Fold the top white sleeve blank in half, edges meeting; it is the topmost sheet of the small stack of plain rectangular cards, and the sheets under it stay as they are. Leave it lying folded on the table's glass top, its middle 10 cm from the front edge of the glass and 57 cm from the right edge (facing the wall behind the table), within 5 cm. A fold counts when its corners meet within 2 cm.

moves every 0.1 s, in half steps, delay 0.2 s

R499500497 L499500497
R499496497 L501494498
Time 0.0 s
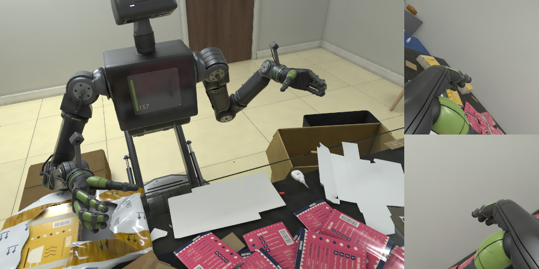C536 R451613350596501472474462411096t515488623i521606624m504606625r487607622l472604602e367666428 L573608455477502403404516523096t515512623i521394624m504394625r487393622l472396602e516670529

R501482498e500484500 L501482498e500482500
R501466498e502466501 L499466497e498466499
R499454497e501456498 L499454497e502456501
R499448497e500456493 L499446497e511454505
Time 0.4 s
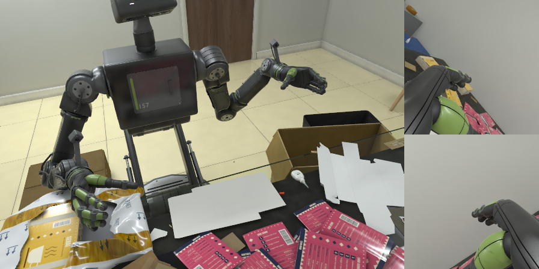C536 R451610350596501472474462411096t515488623i521606624m504606625r487607622l472604602e367665428 L573605455477502403404516523096t515512623i521394624m504394625r487393622l472396602e517669529

R500452500e500458496 L501452498e508458503
R500460500e500460500 L501460498e500460500
R499464497e501460503 L501462498e497460498
R499462497e499460502 L498460499e498460499
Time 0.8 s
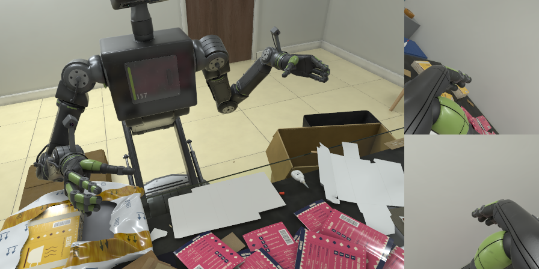C536 R451600350596501472474462411096t515488623i521606624m504606625r487607622l472604602e368656427 L573594455477502403404516523096t515512623i521394624m504394625r487393622l472396602e518659529

R499464497e499462502 L498462499e497462498
R501472498e500464507 L499472497e489466495
Re499480509 Le489480495
hold
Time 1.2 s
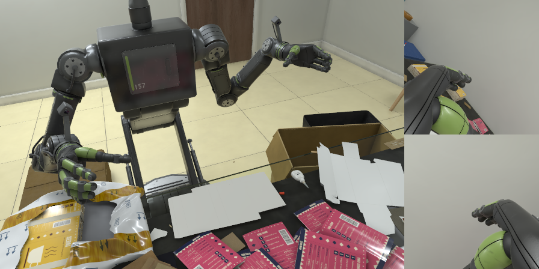C536 R451591350596501472474462411096t515488623i521606624m504606625r487607622l472604602e367647427 L573586455477502403404516523096t515512623i521394624m504394625r487393622l472396602e518650529

L500498500
hold
hold
hold
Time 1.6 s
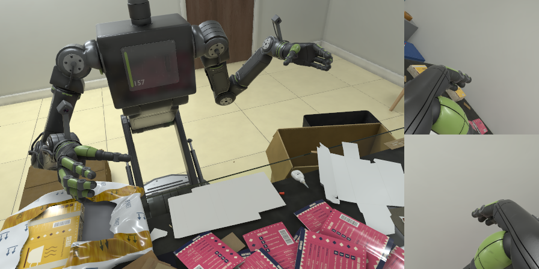C536 R451591350596501472474462411096t515488623i521606624m504606625r487607622l472604602e367644429 L573586455477502403404516523096t515512623i521394624m504394625r487393622l472396602e516648529

Li499500500m500507500r500502500
Li497500500m500533494r500520501l501508504
Li495500500m501555473r501551487l503537506
Li495500500m502550457r502562457l507561486
Lm502527461r502541448l506553460
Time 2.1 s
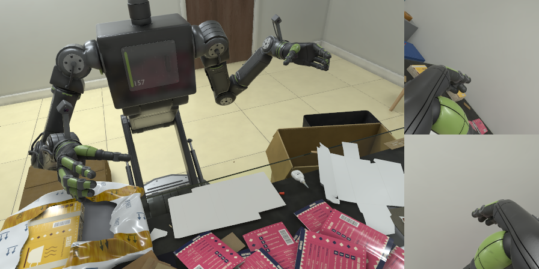C536 R451591350596501472474462411096t515488623i521606624m504606625r487607622l472604602e367644428 L573586455477502403404516523091t515512623i519394624m504417622r487407623l472401605e516648529

Lr502514463l504526456
Lm500502493r501501487l500503474
Lm500500495l500500492
Lr500500496l501499495
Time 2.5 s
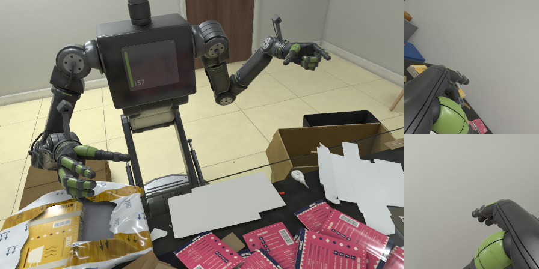C536 R451591350596501472474462411096t515488623i521606624m504606625r487607622l472604602e367644428 L573586455477502403404516523072t515512623i515395624m506456579r490460570l479462567e516648529

Rt515507501i500502499m500491500r500495501l500493504
Rt516510501i501498500m500487501r499487503l498490505 Lr500500498l500499497
Rt514525503i501499500m500487501r499487502 Lr500500499l500500499
Rt507528502i501502499m500489500r500488501l499494502
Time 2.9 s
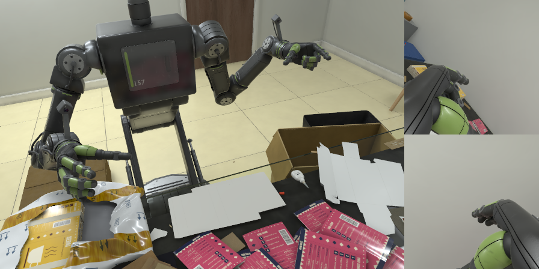C536 R451591350596501472474462411096t523492624i521605624m504601625r487604622l472601604e367644428 L573586455477502403404516523072t515512623i515395624m506456575r490460566l479461560e516648529

Rt504531498r500492500l501495502
Rt504531495m500496499r501493500l501495501
Rt505530491r500495499l501496501
Rt504527489r500496499
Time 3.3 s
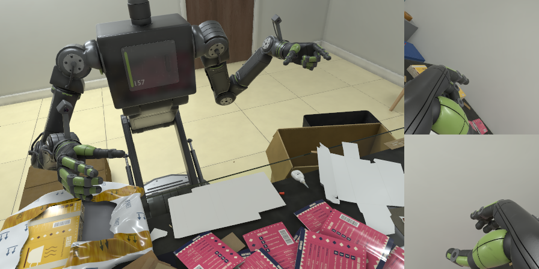C536 R451591350596501472474462411055t534525625i522601626m504588626r487589624l471592608e367644428 L573586455477502403404516523072t515512623i515395624m506456575r490460566l479461559e516648529

Rt502525487r500497499l501496500
Rt500522486r500497499
Rt500516488r500497499l501496500
Rt500509493
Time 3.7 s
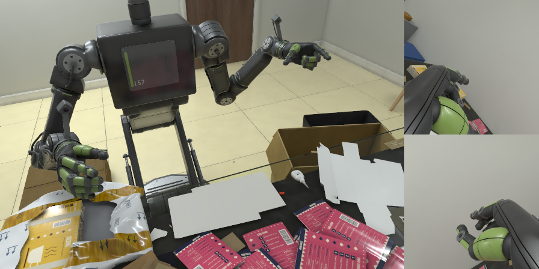C536 R451591350596501472474462411020t538560612i522601626m504587625r487583623l472586609e367644428 L573586455477502403404516523072t515512623i515395624m506456575r490460566l479461559e516648529

Rt499504497
Rt504501498
Rt513501494
R499498497t514500495
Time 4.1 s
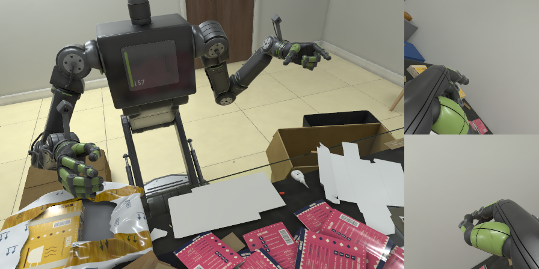C536 R451591350596501472474462411007t538572603i522601626m504587625r487581622l473583609e367644428 L573585455477502403404516523072t515512623i515395624m506456575r490460566l479461559e516648529

Rt514500494
Rt513501492
Rt511502492
Rt508502494
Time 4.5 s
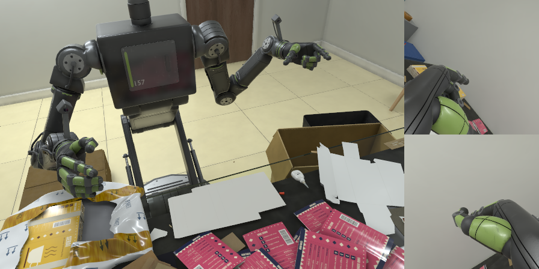C536 R451591350596501472474462411007t555573596i522601626m504587625r487581622l473583609e367644428 L573585455477502403404516523072t515512623i515395624m506456575r490460566l479461559e516648529

Rt505502494
Rt504501496
Rt503499498
Rt500500499
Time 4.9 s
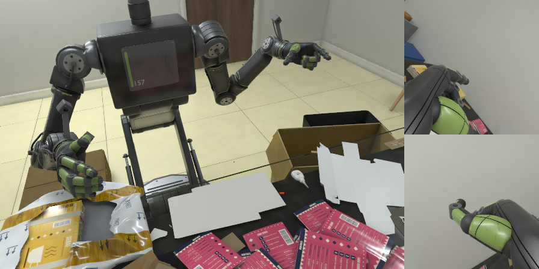C536 R451591350596501472474462411004t566575587i522601626m504587625r487581622l473583609e367644428 L573585455477502403404516523072t515512623i515395624m506456575r490460566l479461559e516648529

Rt497502499
hold
R500504500499498502500 L497502493501500498500
R503516507494492510500 L493512481507504493500
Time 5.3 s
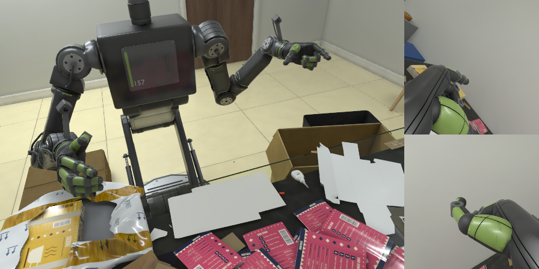C536 R451591350596501472474462411003t566576585i522602626m504587625r487581622l473583609e367644428 L573585455477502403404516523072t515512623i515395624m506456575r490460566l479461559e516648529

R504528512489486517500 L487524468512506484500
R504536517486482522500 L483532459516506479500
R504540519485478524500 L482534453517508477500
R506542520484478525500 L482536453517508477500
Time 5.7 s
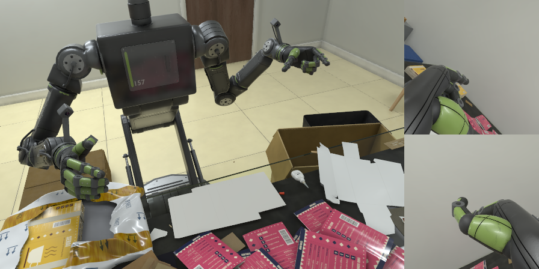C536 R452595352597508479484454412002t564578585i522602626m504587625r487581622l472583609e360640427 L571590450475510404406522527072t515512623i515395624m506456575r490460566l479461559e516648528

R506542520484478525500t499501499 L482536453518508478500
R508540521484478525500 L482536453519508477500
R508540521484480525500 L482538451518508476500
R506542520484480525500t499500500 L482538451518508476500
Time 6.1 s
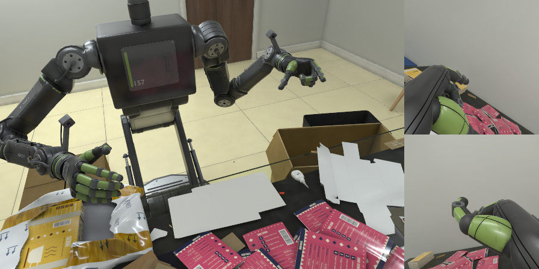C536 R453605357597525493508443418002t564578584i522602626m504587625r487581622l473583609e345624423 L567598440472527408413534536072t515512623i515395624m506456575r490460566l479461559e517649526

R506540520484478525500t499500500 L480538452519508477500
R508540521484478525500t499500499 L480536452518508478500
R509542523483478527500t499500499 L480536452517508477500
R509542523484480525500 L480538452518508476500
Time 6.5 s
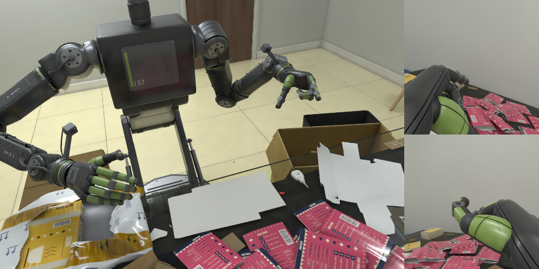C536 R454615363590542504532437430001t563578584i522602626m504587625r487581622l473583609e339608416 L562608430473544415423543547072t515512623i515395624m506456575r490460566l479461559e519649525

R507540523484480525500 L480538452519508477500
R508542524484478525500 L480536452519508477500
R509542523483478527500t500499500 L479538451517510477500
R510542525483478527500t499500499 L479538451517510477500e515506469
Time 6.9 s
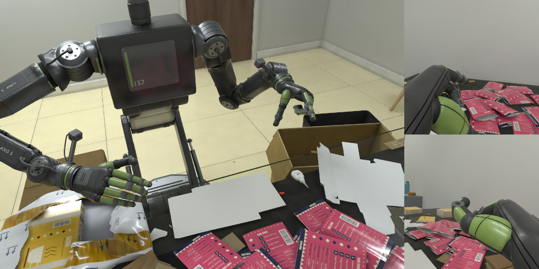C536 R456625368579560510555437445002t562578583i522602626m504587625r487581622l473583609e339597410 L558617420477560423435549558072t515512623i515395624m506456575r490460566l479461559e524649522

R512540526484478525500t501500500 L479538454518508476500
R510540525484480525500t501500501 L478536453518508476500
R510540525484480525500 L479536451517508477500
R511540524484478525500t501500501 L479538451517508477500
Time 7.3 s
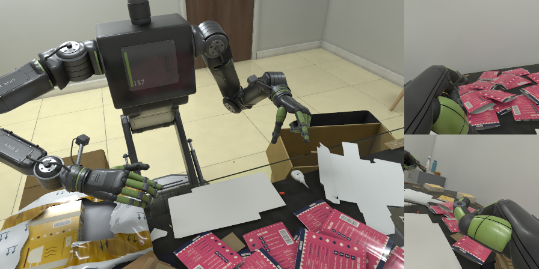C536 R457635374564576514574444464002t562578583i522602625m504587625r487581622l473583609e343590404 L553626409484573434449551569072t515512623i515395624m506456575r490460566l479461559e528650515

R512542522484478525500 L478540453519508477500
R514542516484478525500 L479542458519508477500
R515542510483478527500 L481544462517510477500
R519542503483480527500 L483550468517510477500
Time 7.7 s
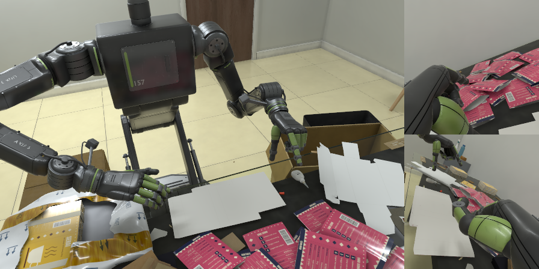C536 R459645379546588512588456483002t563578584i522602625m504587625r487581622l473583609e350582397 L549635399494583445462549579072t515512623i515395624m506456575r490460566l479461559e531651507

R521542497484480525500 L485550474516508479500
R519542496485480524500t499500500 L488544481513506482500
R517534496486484519500 L490532486510504485500
R508518498491490511500t499500499 L494516494
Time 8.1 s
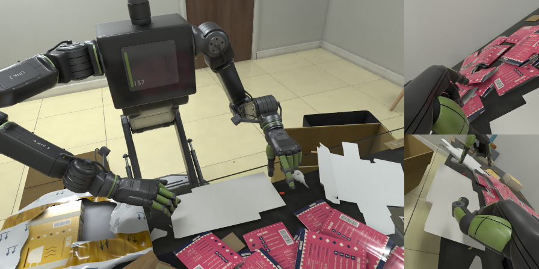C536 R462655378526596507596474503002t563578584i522602625m504587625r487581622l473583609e364574388 L546647393506590456476544587072t515512623i515395624m506456575r490460566l479461559e533651501

hold
Rt499501499
hold
Rt499500499
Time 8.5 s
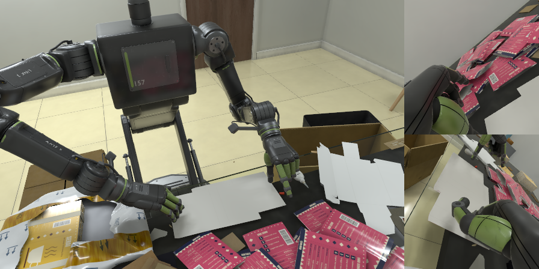C536 R464659378519598503598481510002t562578583i522602625m504587625r487581622l473583609e373570384 L545650391510591459479542588072t515512623i515395624m506456575r490460566l479461559e532652500

R502498501
R501496503t500499500 L499496502
R500496504t499500499
Rt501500501
hold
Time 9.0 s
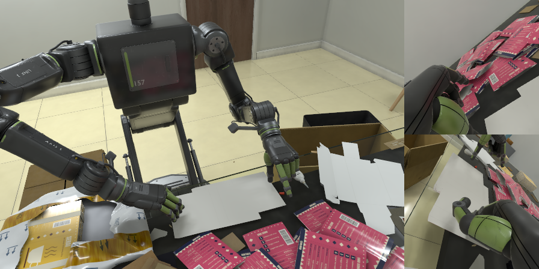C536 R464659378519598503598481510002t561578582i522602625m504587625r487581622l473583609e373570384 L545650391510591459479542588072t515512623i515395624m506456575r490460566l479461559e532652500

hold
Rt501500501
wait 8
Rt499500499
hold
hold
Rt499500499
hold
hold
Rt499500499
Rt501500501i500503499
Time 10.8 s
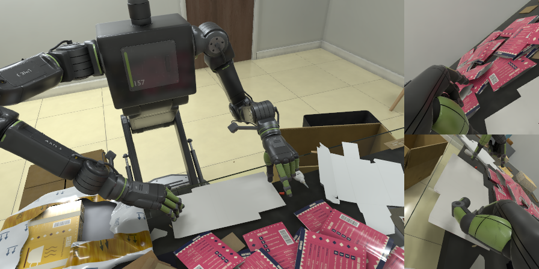C536 R464658378519598503598481510002t561578582i522603625m504587625r487581622l473583609e373570384 L545650391510591459479542588072t515512623i515395624m506456575r490460566l479461559e532652500

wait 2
Rt501500501i500501499
Rt501500501
Ri500502499
hold
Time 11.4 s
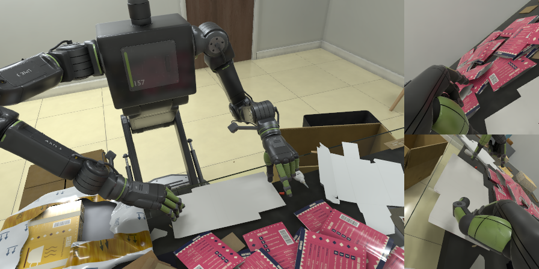C536 R464658378519598503598481510002t562578583i522603625m504587625r487581622l473583609e373570384 L545650391510591459479542588072t515512623i515395624m506456575r490460566l479461559e532652500

Ri500505498
hold
hold
hold
Rt499500499
hold
Rt499500499
Rt499500499
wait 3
Rt499500499
Rt501500501
hold
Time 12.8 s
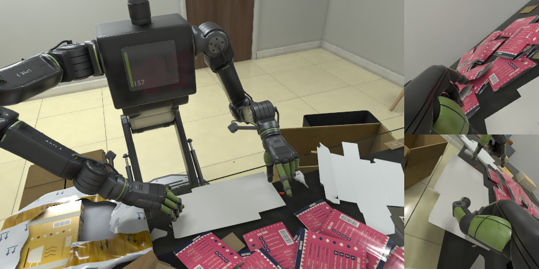C536 R464658378519598503598481510001t561578583i522601626m504587625r487581622l473583609e373570384 L545650391510591459479542588072t515512623i515395624m506456575r490460566l479461559e532652500

hold
Rt501500501
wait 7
Rt499500499
hold
hold
Rt499500499
hold
hold
hold
R498508499t499500499 L501506491
R496518495t501500501 L501514479
R496522495 L499518476
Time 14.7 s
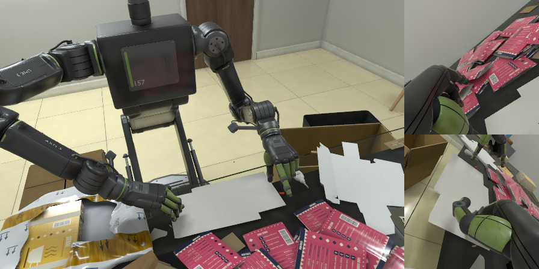C536 R464658378519598503598481510001t561579582i522602626m504587625r487581622l473583609e373570384 L545650391510591459479542588072t515512623i515395624m506456575r490460566l479461559e532652500

R498522496 L499520478
R498520499t501500501 L500520488
R499516502t501500501 L499520497
R499514502 L499516502
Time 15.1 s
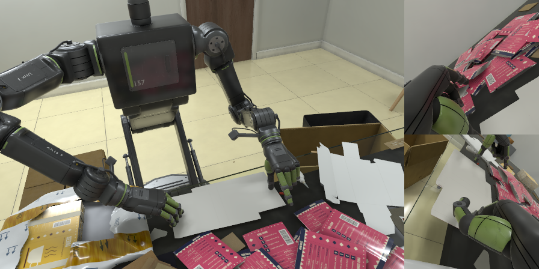C536 R463663377519598503598481510001t562578583i522602625m504587625r487581622l473583609e373575384 L545654387510591459479542588072t515512623i515395624m506456575r490460566l479461559e531652497

R497516501 L501518503
R499516502
L503518499
hold
